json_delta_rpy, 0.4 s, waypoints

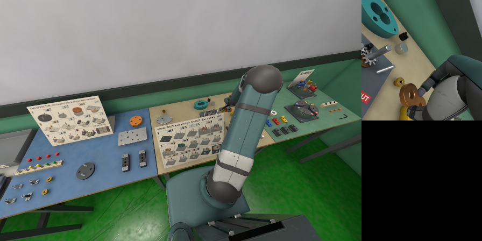R 555 -324 137, -6 -31 -95, 99 -17 -1, 11, tips 15 29 124, 15 64 125, 7 45 63. Base. Camera 13 158 818, 59 -12 -80, -20 -98 0

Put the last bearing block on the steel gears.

{"arm": {"position": {"x": 59.1, "y": 97.2, "z": -1.3}, "rotation": {"roll": 0.2, "pitch": -0.2, "yaw": 10.3}, "grip": 0.00, "thumb": {"thumb_x": 1.1, "thumb_y": 14.8, "thumb_z": -4.1}, "index": {"index_x": 2.2, "index_y": -14.6, "index_z": -4.3}, "middle": {"middle_x": 0.0, "middle_y": -0.7, "middle_z": -0.3}}, "base": {"forward": -0.2, "left": 0.0, "turn_left": 0.0}}
